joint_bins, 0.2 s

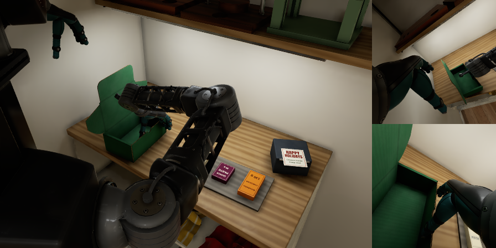R joints 98 28 -111 89 64 -80 108, 626 -153 69, -3 6 -100, 75 -66 -6, 96, tips 16 -12 123, 21 106 124, 4 106 125, -13 107 122. L joints 95 22 -49 88 68 -103 32, 560 65 429, 0 0 -100, -91 40 0, 96, tips 15 12 123, 21 -106 124, 4 -106 125, -13 -107 122. Torso joints 426. Base. Camera -278 -326 778, 80 4 -60, 5 -100 0

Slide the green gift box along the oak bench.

127 134 129 126 125 146 98 255 128 128 128 128 128 128 128 128 128 128 128 128 128 128 128 128 128 128 128 255 128 128 128 128 128 128 128 128 128 128 128 128 128 128 128 128
